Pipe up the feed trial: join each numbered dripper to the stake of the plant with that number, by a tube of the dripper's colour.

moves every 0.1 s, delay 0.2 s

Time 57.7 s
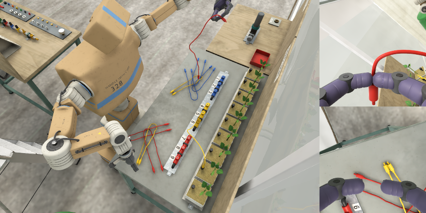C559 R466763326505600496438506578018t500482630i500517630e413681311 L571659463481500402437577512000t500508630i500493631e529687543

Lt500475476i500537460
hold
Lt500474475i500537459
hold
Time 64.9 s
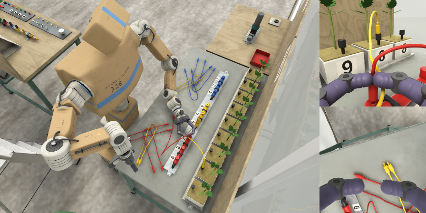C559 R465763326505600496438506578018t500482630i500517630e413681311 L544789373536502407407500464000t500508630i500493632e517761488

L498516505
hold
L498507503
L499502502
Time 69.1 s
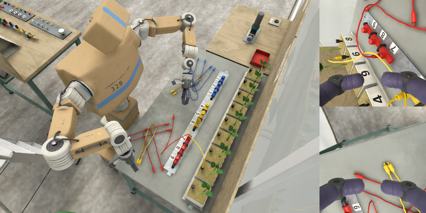C559 R466763326505600496438506578018t500482630i500517630e413681311 L537766412492556417498583556019t500518630i500482630e541712525

L492499500501537457500
L493500500501537458500
L493501500502538458500
L493502500502539460500
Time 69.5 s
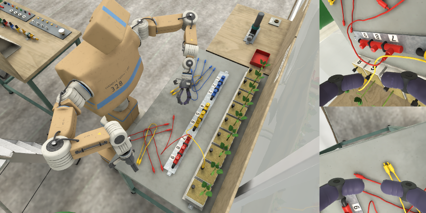C559 R466763326505600496438506578018t500482630i500517630e413681311 L534766412488562423571559537019t500518630i500482630e543706520

L493503500503540461500e504480478
L493504500504542461500
L493505500505542463500
L492508500506544465500
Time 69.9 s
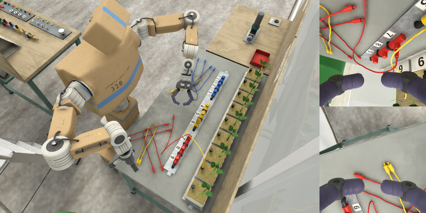C559 R466763326505600496438506578018t500482630i500517630e413681311 L532767412487572432599507488019t500518630i500482630e545699513

L493508500506545467500
L493509500507546469500e495479461
L493510500508548470500
L493512499509548473500
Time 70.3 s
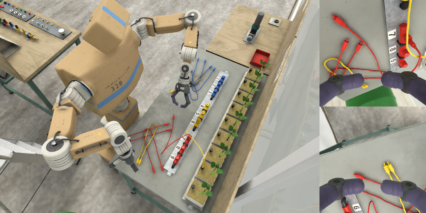C559 R465763326505600496438506578018t500482630i500517630e413681311 L529771412488583446566466433019t500518630i500482630e545692501

L493513500511550475500
L493514500511551478500
L493515500512552481500e481488453
L493518500512553484500e478492452
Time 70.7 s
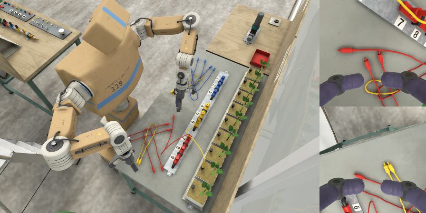C559 R465763326505600496438506578018t500482630i500517630e413681311 L527776412491592462504462407019t500518630i500482630e541684484

L493520500512552487500e477499454
L493525500512550490500e480513458
L494527500512545493500e485524465
L496524501508530496500e491524477
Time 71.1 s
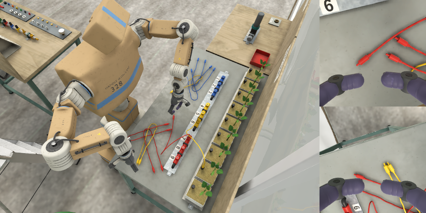C559 R465763325505600496438506578018t500482630i500517630e413681311 L524784412497599486426488434019t500518630i500482630e533681466

L497519502504517498500
L499511502
hold
hold
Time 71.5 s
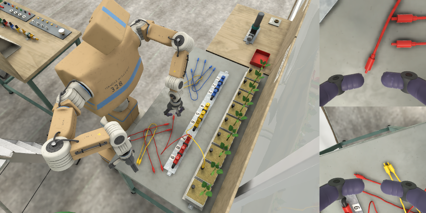C559 R465763325505600496438506578018t500482630i500517630e413681311 L523795412500600500404500474019t500518630i500482630e529689455

L499499501500500500500
hold
hold
L500498502
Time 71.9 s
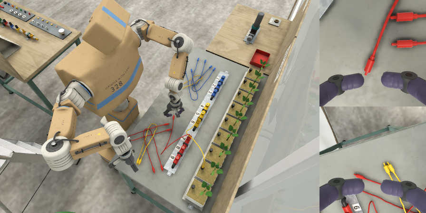C559 R465763326505600496438506578018t500482630i500517630e413681311 L523796412500600500403500475019t500518630i500482630e528690455

hold
hold
L500499502
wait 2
L499499502
hold
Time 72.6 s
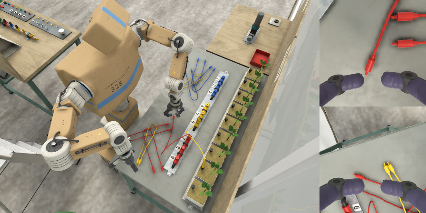C559 R465763325505600496438506578018t500482630i500517630e413681311 L523796412500600500403500475019t500518630i500482630e529690455

L499502501500501500500
L500507500500503500500
L500516500500506500500e503520498
L500527499500509500500
L500530499499508500500
L499522500
